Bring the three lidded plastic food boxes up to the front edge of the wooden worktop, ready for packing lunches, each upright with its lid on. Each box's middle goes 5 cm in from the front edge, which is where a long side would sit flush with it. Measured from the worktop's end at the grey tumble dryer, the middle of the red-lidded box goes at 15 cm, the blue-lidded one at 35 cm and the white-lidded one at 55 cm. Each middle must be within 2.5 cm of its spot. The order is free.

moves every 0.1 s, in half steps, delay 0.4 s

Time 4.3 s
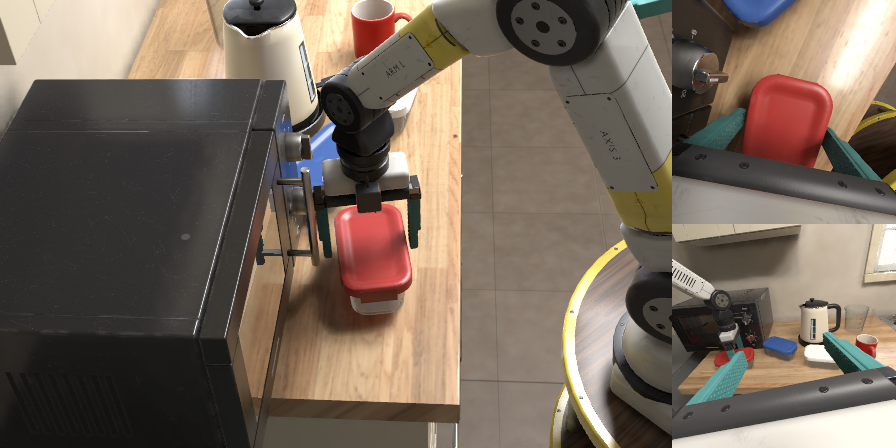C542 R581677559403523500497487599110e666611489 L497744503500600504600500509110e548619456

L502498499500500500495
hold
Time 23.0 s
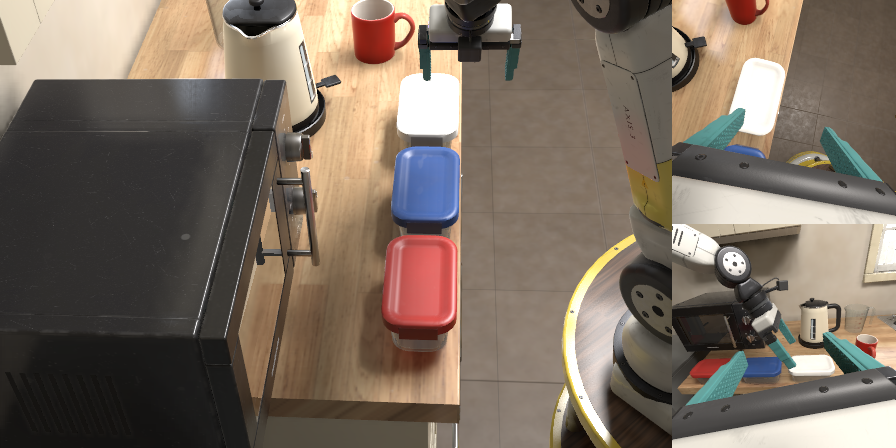C542 R581677559403523500497487599110e666611489 L537713563504589544600500491110e563614459

hold
hold
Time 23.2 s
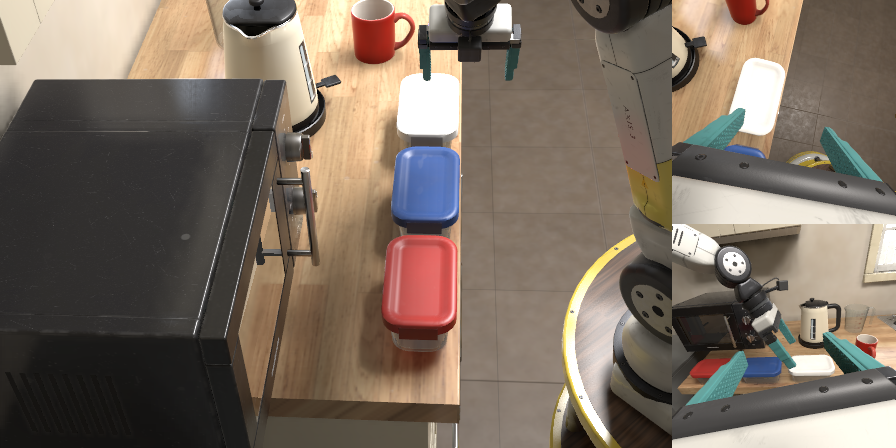C542 R581677559403523500497487599110e666611489 L537713563504589544600500491110e563614459

done
